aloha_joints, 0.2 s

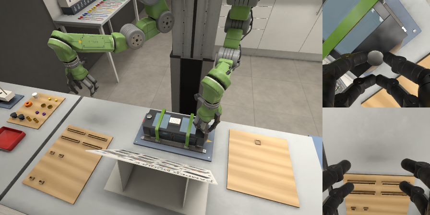R joints 40 -25 93 43 124 143 -7, 387 -453 200, 0 0 -100, -2 100 0, 69, tips 19 -43 147, 18 43 146, -18 43 147, -18 -43 147. L joints -9 -26 61 79 117 152 81, 424 145 133, 0 0 -100, -71 71 0, 19, tips 18 16 146, 18 -19 146, -18 -6 146, -18 6 145. Torso joints 825. Base. Camera 898 120 776, -63 -23 -74, -27 96 -6
[-0.149, -0.449, 1.061, 1.381, 2.042, 2.646, 1.407, 0.15, 0.018, 0.016, 0.146, 0.018, -0.019, 0.146, -0.018, -0.006, 0.146, -0.018, 0.006, 0.145, 0.698, -0.436, 1.621, 0.746, 2.164, 2.497, -0.127, 0.55, 0.019, -0.043, 0.147, 0.018, 0.043, 0.146, -0.018, 0.043, 0.147, -0.018, -0.043, 0.147, 0.825, 0.000, 0.000, 0.000]

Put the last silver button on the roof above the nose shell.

[-0.149, -0.437, 1.026, 1.397, 2.062, 2.622, 1.426, 0.03, 0.018, 0.007, 0.143, 0.018, -0.005, 0.141, -0.018, 0.005, 0.141, -0.018, -0.005, 0.141, 0.698, -0.435, 1.619, 0.745, 2.164, 2.497, -0.127, 0.55, 0.019, -0.043, 0.147, 0.018, 0.042, 0.146, -0.018, 0.042, 0.147, -0.018, -0.042, 0.147, 0.825, 0.000, 0.000, 0.000]
